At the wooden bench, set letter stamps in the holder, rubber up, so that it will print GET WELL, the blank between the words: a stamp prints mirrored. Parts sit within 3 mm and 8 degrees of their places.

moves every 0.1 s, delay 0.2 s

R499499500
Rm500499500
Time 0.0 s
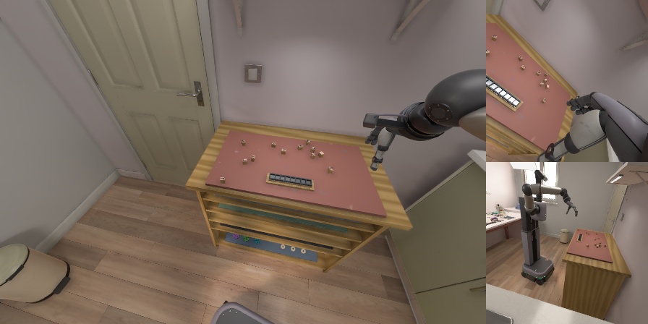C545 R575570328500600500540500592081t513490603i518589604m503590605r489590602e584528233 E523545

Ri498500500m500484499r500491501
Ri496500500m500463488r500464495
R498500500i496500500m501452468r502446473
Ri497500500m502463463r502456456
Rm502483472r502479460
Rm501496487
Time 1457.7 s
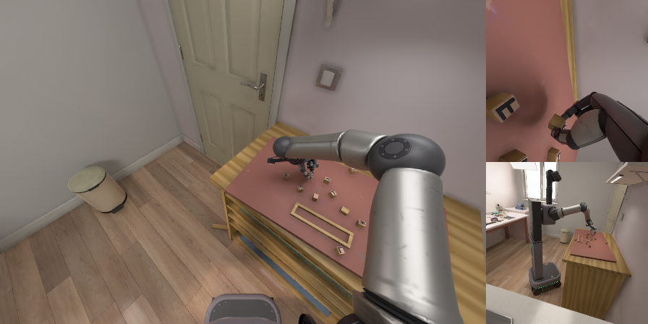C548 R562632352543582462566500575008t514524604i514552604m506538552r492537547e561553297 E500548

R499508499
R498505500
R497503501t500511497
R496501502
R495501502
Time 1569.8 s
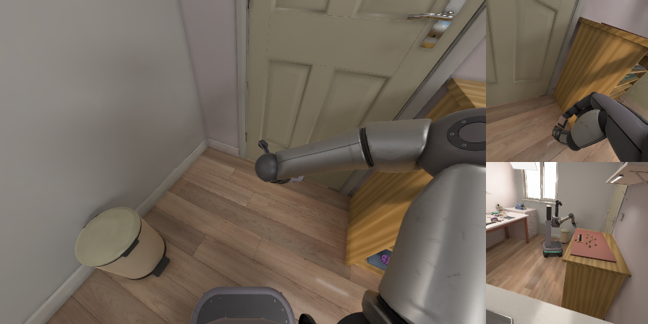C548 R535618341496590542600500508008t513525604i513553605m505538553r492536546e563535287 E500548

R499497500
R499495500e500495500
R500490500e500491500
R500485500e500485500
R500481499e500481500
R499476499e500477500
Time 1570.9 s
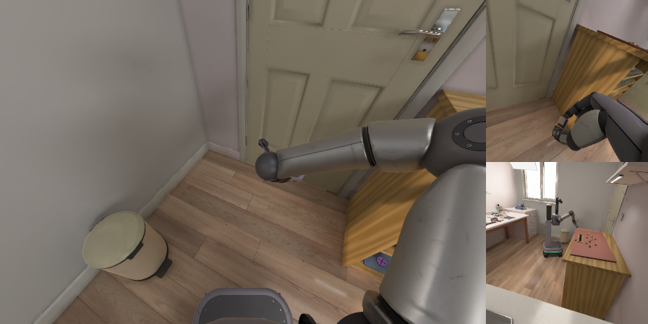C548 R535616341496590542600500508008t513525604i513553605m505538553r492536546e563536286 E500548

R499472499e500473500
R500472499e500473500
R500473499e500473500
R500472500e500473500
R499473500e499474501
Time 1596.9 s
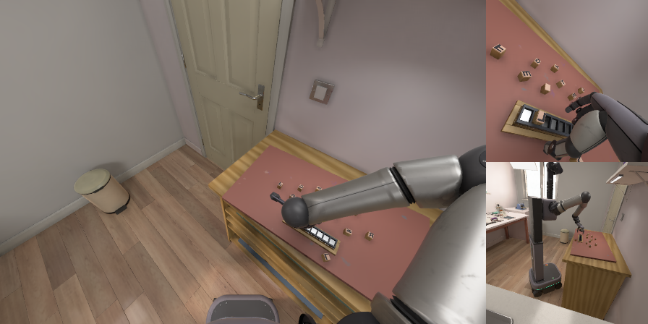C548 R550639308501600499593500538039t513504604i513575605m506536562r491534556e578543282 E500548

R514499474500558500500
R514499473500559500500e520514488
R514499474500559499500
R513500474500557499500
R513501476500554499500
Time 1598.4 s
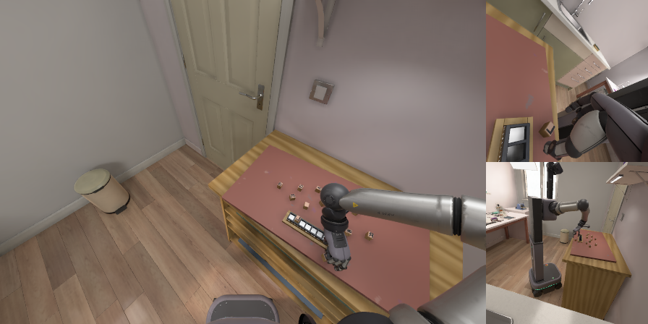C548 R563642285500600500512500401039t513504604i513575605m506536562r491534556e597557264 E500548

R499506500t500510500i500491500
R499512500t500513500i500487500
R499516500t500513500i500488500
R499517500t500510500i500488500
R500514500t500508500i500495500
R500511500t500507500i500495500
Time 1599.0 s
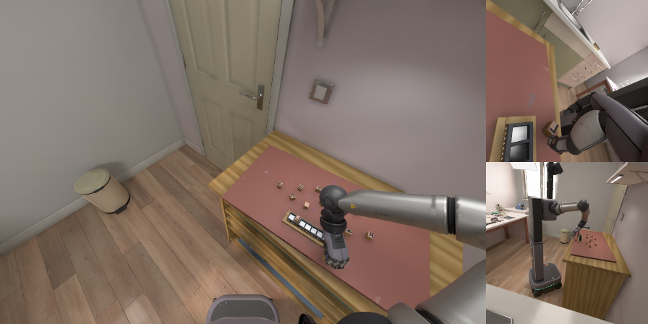C548 R563646285500600500511500401023t513514604i513564605m506536562r491534556e597557266 E500548

Rt500502500i500496500
Rt500503500
Rt500503499i500496499r500500499
Rt500502500i500499500r501500500
Rt500502499i500496499
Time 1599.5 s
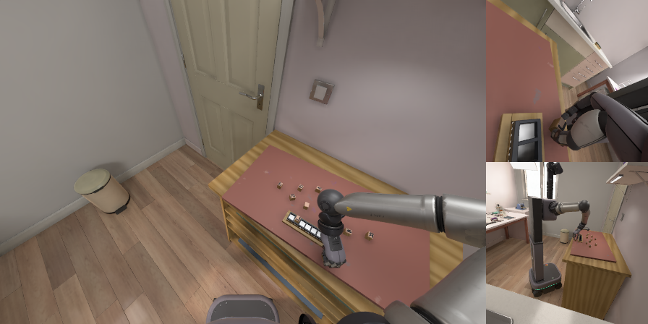C548 R563650285500600500511500401011t513522604i513555605m506536562r491534556e596559268 E500548

Rt500506499i501492498m500500498r500500498
Rm500500497
hold
R499497499m500500497r500500498
R499491499m500500497r500500498
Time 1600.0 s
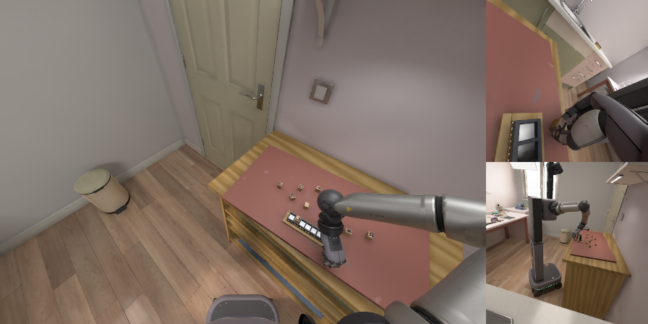C548 R563650285500600500511500401008t513524604i513553605m506536560r492534554e596559268 E500548

R498484500500497500500r500500498
R497477503501493500500
R494473507501486501500i501495499m500501498r500500498
R491472512501476502500
R489477517501466503500t501505499i501496499r500501498e487484513
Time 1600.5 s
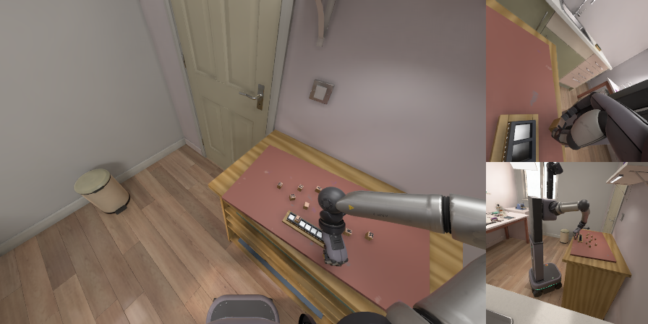C548 R563646285500600500514500401008t513524604i513553605m506536556r492534551e596557267 E500548

R486484522501457504500t501504499e483486520
R484491525500449505500t501503499i500497499m500500501r500501500
R482495528500443506500r500500501
R480498530499439506500t500504499m500500502
R479499532498437506500t500506499i500495499m500500501
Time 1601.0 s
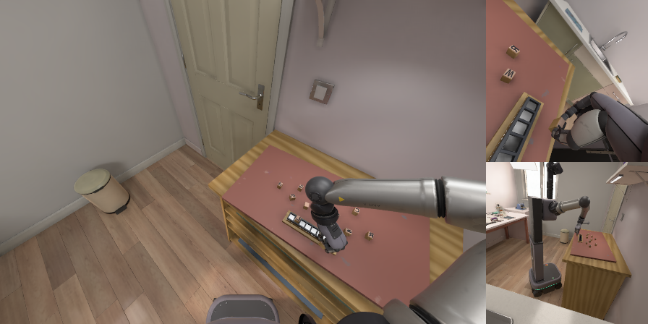C548 R558637293495600501560504420009t513524604i513553605m506537555r492535549e591551272 E500548

R479500533497435506500i501494499m499500500r500500499
R479499533496435505500m500500499r500501499
R479500532495437504500i501493498m500500498
R480501530495440503500t500504499i500495499m500500499
R481502527495446502500t500503499i500496499m500500501r500500501
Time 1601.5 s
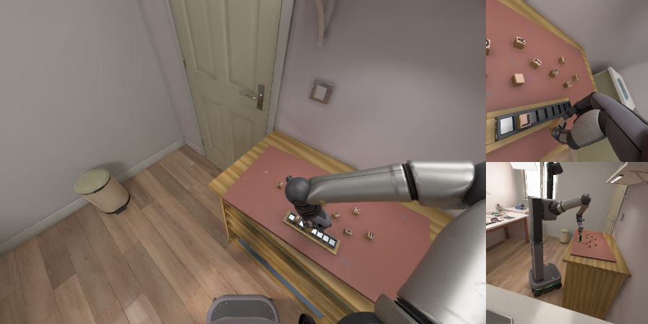C548 R550637306490599489599510499008t513524604i513553605m505537556r492535549e582547280 E500548

R483503524495451501500i500498499m500500502
R486504520496460501500t500502499m500500503r500499502e499503502
R489504515497469500500t500502500i500498500r500499502
R492502509498480500500t500504499i500496499m500500502r500499502
R495500505t501507499i501493499m499500500r500500501
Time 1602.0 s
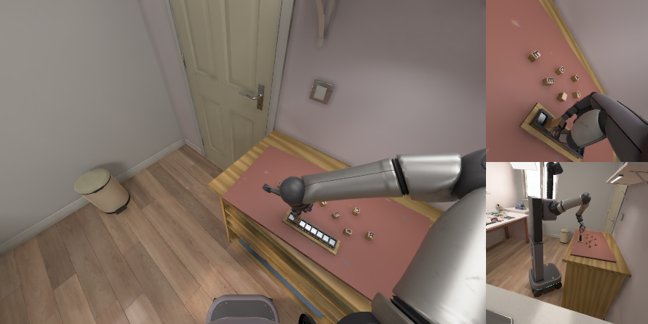C548 R543638317500597477572516568009t513524604i513553605m506537557r492535550e579545282 E500548

Rt501506499m500500499r500500499
Rt501504499i501495499
Rt500503499i501496499
Rt499502499i500497499m500500501
R499500499t500502500i500498500r500500501
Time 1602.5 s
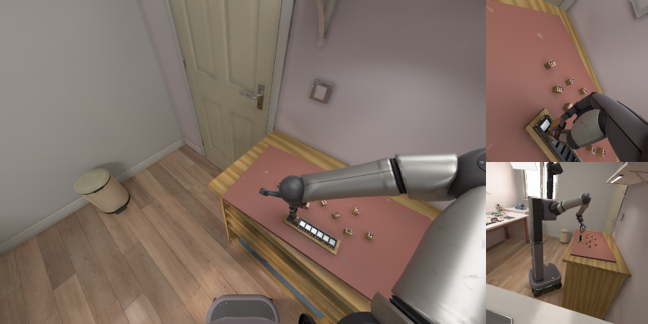C548 R541639320504597476559517579008t513524604i513553606m505537557r492535551e579546283 E500548

R499504499501498499500t500502500i500499500m500500502r500500502
R498508499501497498500m500500502
R498511499501497497500t500501500i500498499r500500502
R498510499m500500502
R499508499
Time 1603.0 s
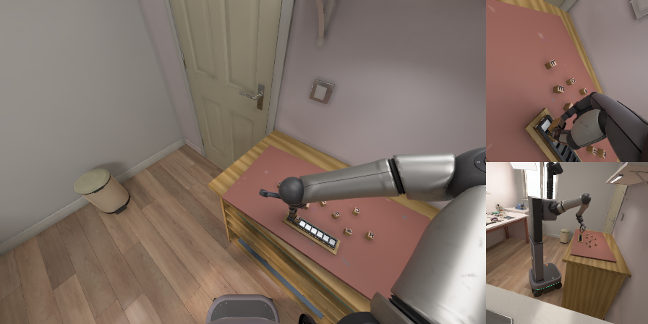C548 R541640320505597476558516580009t513524605i513554606m506537559r492534552e578546284 E500548

R499506500i500499500
R500504500501500501500
R500502501502501503500r500499501
R502502500504502509500
R504502499506503513500
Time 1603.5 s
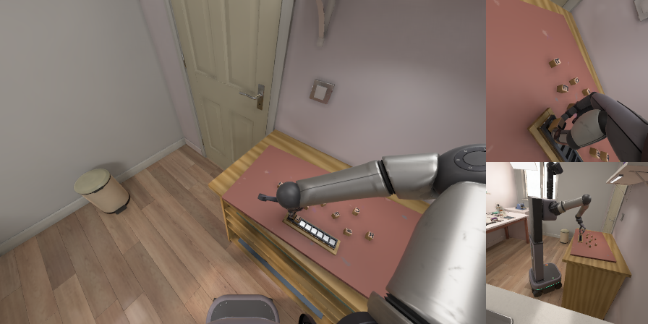C548 R541643320507597477557515581010t513523605i513554606m506537561r492534553e577548286 E500548

R504502498505503513500
R502502497503502510500
R500502499
hold
R500501500
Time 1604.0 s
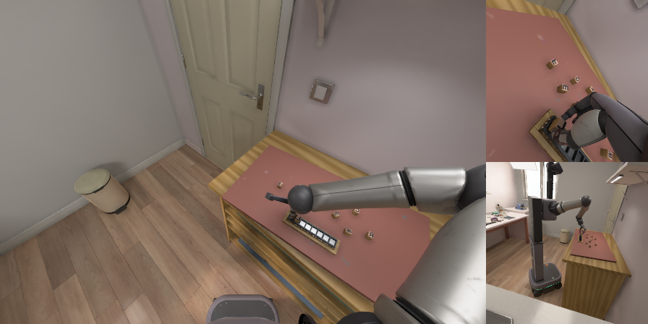C548 R542644320492598483557518580010t513522605i513553606m506537561r492533554e585550280 E500548

hold
hold
hold
R499498500
R499496500
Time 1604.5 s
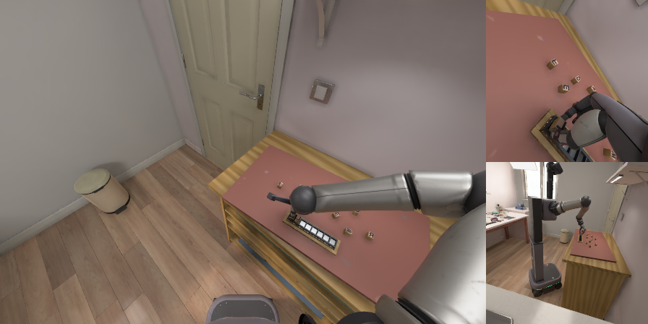C548 R542645319490598483557519580010t513522605i513553606m506537561r492533554e586551279 E500548

R499494500
R500492500499501501500
R500490500499504506500
R500490500499507510500
R499491499498506506500
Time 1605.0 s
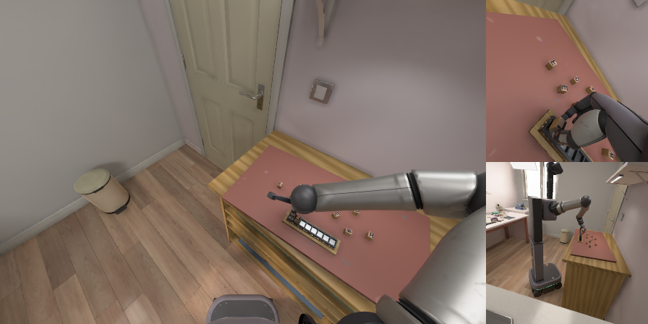C548 R542643319490598483557520580010t513523605i513553606m506537561r492533554e586550278 E500548

R498492499497503498500
R497494500497500495500
hold
R498498500
hold
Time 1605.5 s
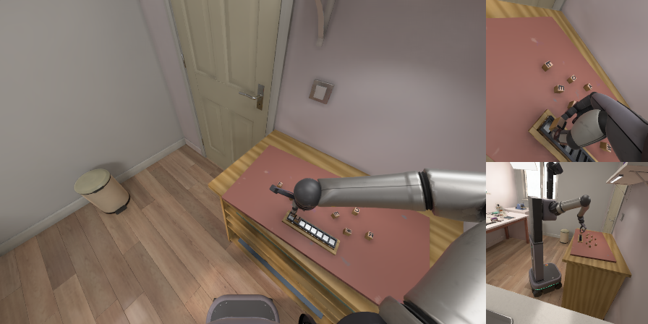C548 R542640319485597481561524575010t513523605i513553606m506537561r492533554e587549276 E500548

hold
hold
R498501500496500495500
R498503500494500491500
R497504500494500491500
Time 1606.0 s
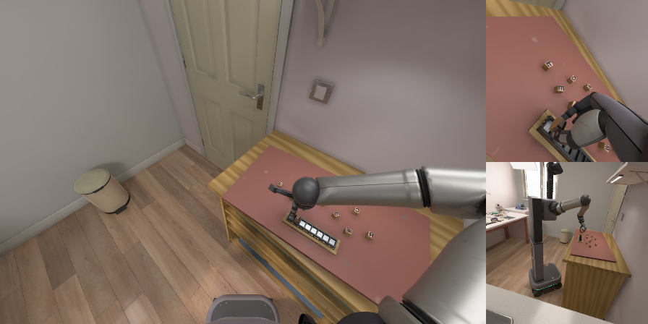C548 R542639319486597480561524575010t513523605i513553606m506537561r492533554e586548276 E500548

R498506500
R499507500
R500508500
R499507500
R498506499
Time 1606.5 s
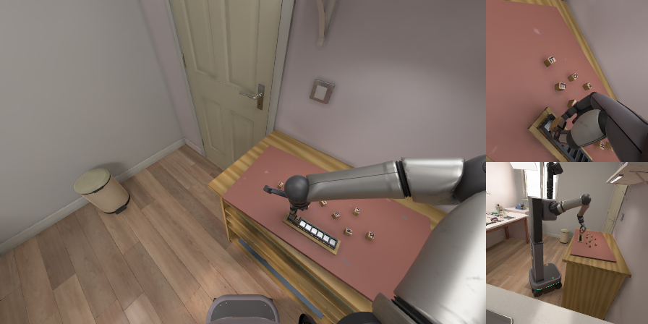C548 R542642319494596474563524574010t513523605i513553606m506537561r492533554e581547282 E500548

R499504500501500501500
R500502501502500503500
R503502500504502508500e519509486
R504502499506503513500
R503502498505503513500
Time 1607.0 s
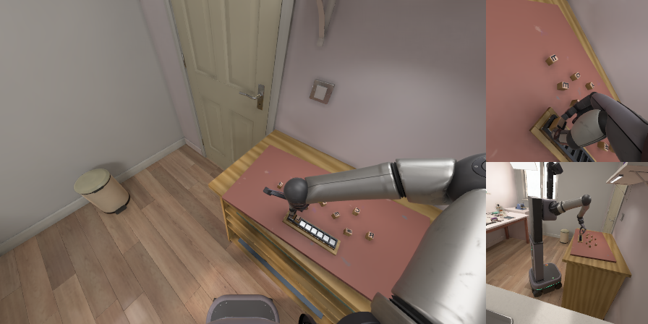C548 R542644319493597475563524574010t513523605i513553606m506537561r492533554e581549283 E500548

R502502498503502510500
R501502499
hold
hold
hold
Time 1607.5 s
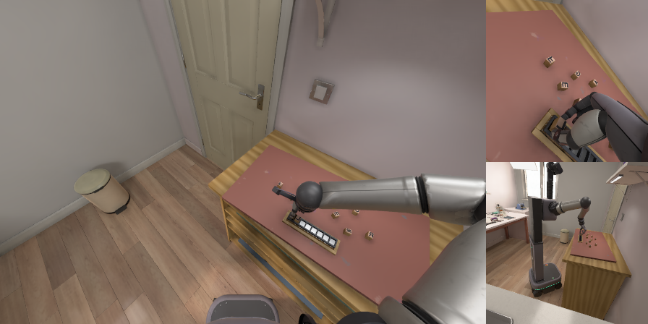C548 R543645320478596481561529574010t513522605i513553606m506537561r492533554e589553276 E500548

R500499500
R499497500
R499494500
R499492500500500501500
R500490499500503503500
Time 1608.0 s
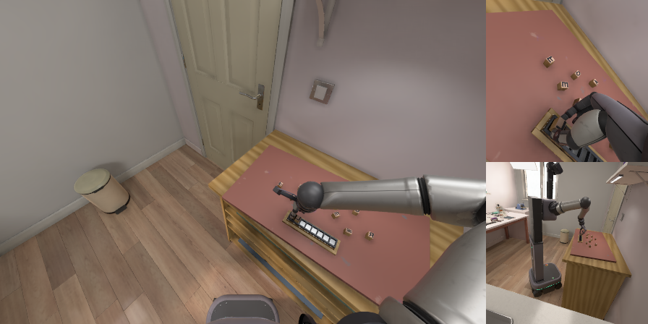C548 R543645319478596481561529573011t513522605i513553606m506537561r492533554e590553275 E500548

R500490498499506505500
R499491498498505500500
R497491500497502495500
R496494501497500493500
hold
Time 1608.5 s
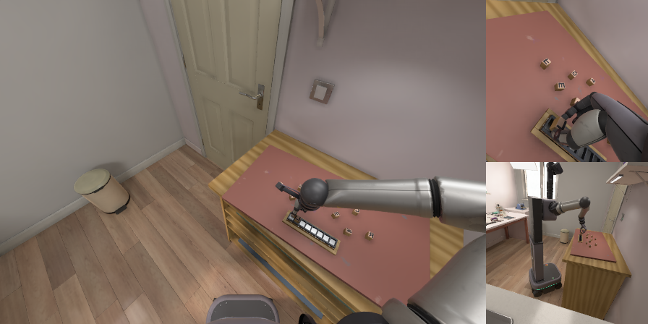C548 R543641319474595481564532570010t513523605i513554606m506537561r492533554e591552272 E500548

hold
R500499499
hold
hold
R496499503501500500500
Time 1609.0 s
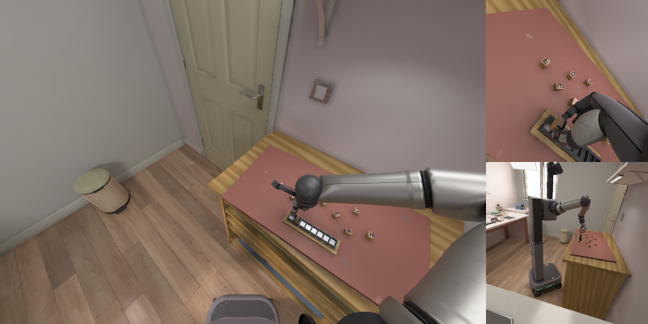C548 R543640319479595478565530569010t513523605i513554606m506537561r492533554e588550275 E500548

R492499508503500500500
R488499514505500499500
R485500518507500499500
R482504522509500499500
R481509524510500499500
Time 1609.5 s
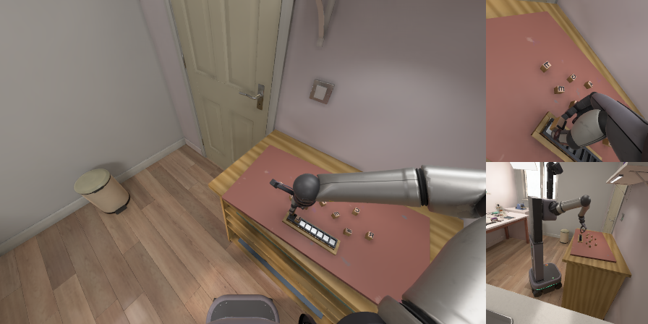C548 R541640321479596481566528570010t513523605i513554606m506537561r492533554e586549277 E500548

R481515524510499499500
R482518523509499499500
R484518518507499499500
R488515513506500499500
R492509508
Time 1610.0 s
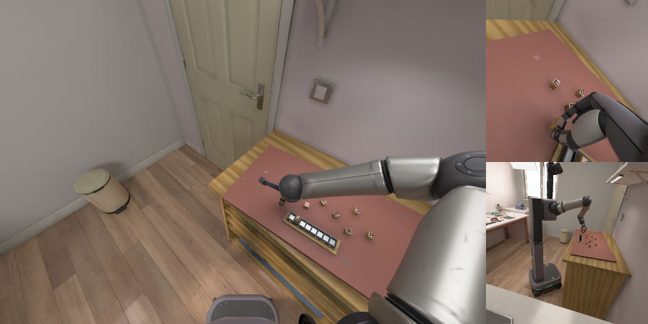C548 R534644332481598493566517573010t513523605i513554606m506537561r492533554e578551287 E500548

R496504503502500500500
hold
hold
hold
R499502499
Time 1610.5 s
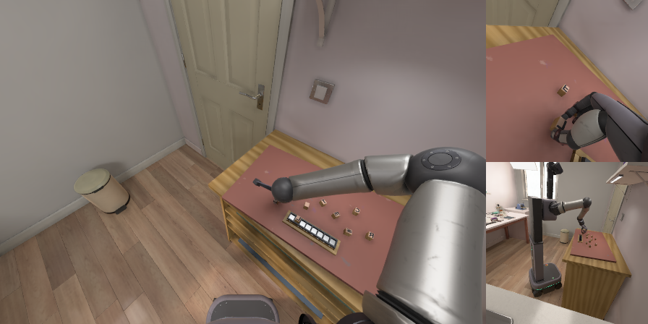C548 R531648336482598498566513574010t513523605i513554606m506537561r492533554e574554291 E500548

R499504500
R499505500
R499504500
R499503499
hold
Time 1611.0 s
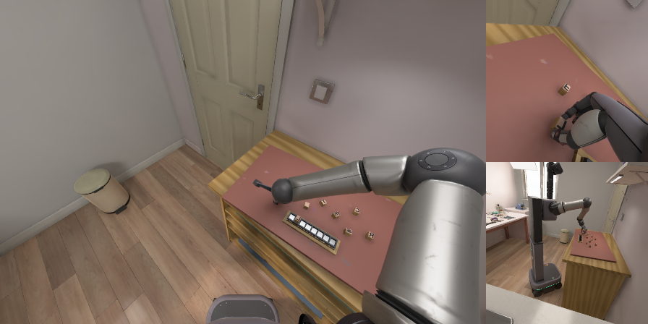C548 R531650336482598498565513574010t513523605i513554606m506537561r492533554e574554291 E500548

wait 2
Rt500501500
Ri500499500
Rt500499500i500501500
R499498500t500498500i500502500
R499495500t500496500i500504500
